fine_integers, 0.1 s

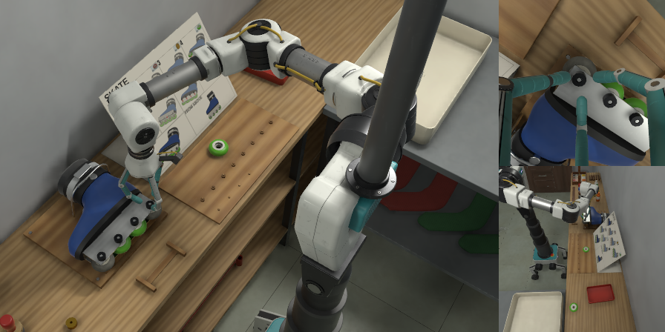R 495 30 116, 0 0 -100, -12 99 0, 33, tips 0 -24 200, 20 12 200, -20 11 200. Base. Camera -178 689 1487, 30 -52 -80, -84 -55 4
49490,2955,11583,1945,-31337,-4,3347,0,-2360,19952,2002,1181,19978,-1955,1123,19981,0,0,0

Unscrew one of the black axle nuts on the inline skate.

49588,2864,11082,1261,-31362,-21,3348,0,-2343,20014,1990,1132,19990,-1991,1133,19990,1,1,0
